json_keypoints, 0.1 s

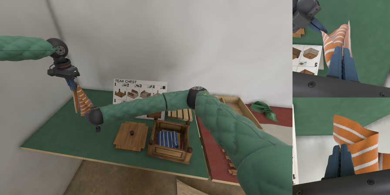R 763 251 177, 76 36 -54, -43 90 -1, 2. L 768 319 362, 0 0 -100, 41 91 0, 2. Camera 152 -6 727, 79 -10 -60, -13 -99 0
{"right": {"points": [671.9, 207.6, 242.0, 767.9, 241.2, 177.4, 758.3, 260.9, 177.2]}, "left": {"points": [767.7, 319.0, 482.1, 772.5, 328.8, 362.1, 763.3, 308.4, 362.2]}}

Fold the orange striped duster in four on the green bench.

{"right": {"points": [678.0, 204.2, 247.9, 771.2, 241.6, 181.1, 760.1, 261.4, 180.5]}, "left": {"points": [766.1, 321.4, 481.3, 771.0, 331.3, 361.3, 761.8, 310.9, 361.3]}}
